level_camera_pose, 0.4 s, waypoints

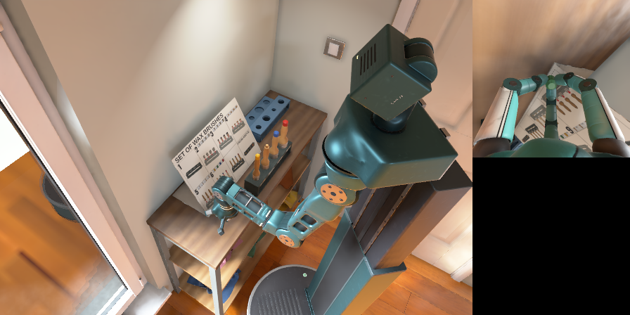R -77 1188 713, -39 84 37, -69 -53 49, 13, tips 0 -15 152, 13 8 152, -12 7 152. Base. Camera 1233, 1 77 64, 100 -1 0
R481797428461584537431447549013t500500500i500500500m500500500 B500500500

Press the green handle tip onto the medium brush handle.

R490793444464587533408460504000t500520489i475486483m525486482
